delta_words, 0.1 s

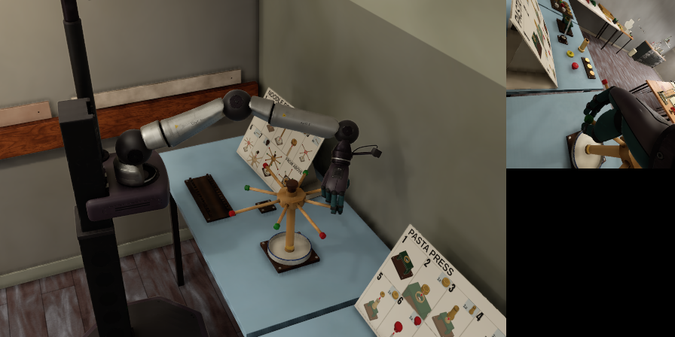R 262 1114 1462, 0 100 0, -33 0 -94, 15, tips 16 31 124, 24 60 125, 6 62 126, -10 43 56, -22 42 51. Base. Camera 2115, 0 55 83, 100 0 0

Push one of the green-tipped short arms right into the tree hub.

R right 0 open 26t499485499i500519499m500516499r500499504l501498505
